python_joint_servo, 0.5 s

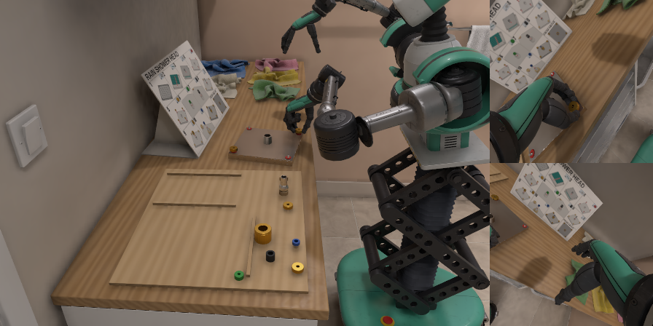R joints 75 99 -35 131 -88 80 -143, 399 -328 239, 0 0 -100, 100 0 0, 96, tips 15 -12 123, 21 106 124, 4 106 125, -13 107 122, -28 104 102. L joints 83 20 -85 119 42 -84 70, 404 -92 38, 0 1 -100, -89 45 0, 17, tips 16 -31 124, 24 -63 125, 6 -63 125, -10 -40 58, -21 -40 53. Torso joints 212. Base. Camera 446 1185 625, 10 -87 -49, -100 -10 -3
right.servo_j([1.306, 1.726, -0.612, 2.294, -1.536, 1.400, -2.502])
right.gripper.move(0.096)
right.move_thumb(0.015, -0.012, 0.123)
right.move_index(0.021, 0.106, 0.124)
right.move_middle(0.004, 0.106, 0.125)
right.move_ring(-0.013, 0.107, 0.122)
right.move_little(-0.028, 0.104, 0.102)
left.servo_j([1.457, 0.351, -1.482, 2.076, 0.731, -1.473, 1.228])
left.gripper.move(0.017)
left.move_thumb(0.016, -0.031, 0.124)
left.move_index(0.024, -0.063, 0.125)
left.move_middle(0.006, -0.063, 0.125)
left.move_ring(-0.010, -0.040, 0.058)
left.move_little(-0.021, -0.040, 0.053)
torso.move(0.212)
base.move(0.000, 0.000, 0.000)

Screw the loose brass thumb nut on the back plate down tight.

right.servo_j([1.307, 1.725, -0.610, 2.294, -1.536, 1.402, -2.501])
left.servo_j([1.484, 0.488, -1.443, 1.894, 1.442, -1.005, -0.129])
left.gripper.move(0.002)
left.move_thumb(0.015, -0.040, 0.121)
left.move_index(0.023, -0.058, 0.124)
left.move_middle(0.006, -0.058, 0.123)
left.move_ring(-0.010, -0.041, 0.057)
left.move_little(-0.021, -0.041, 0.051)
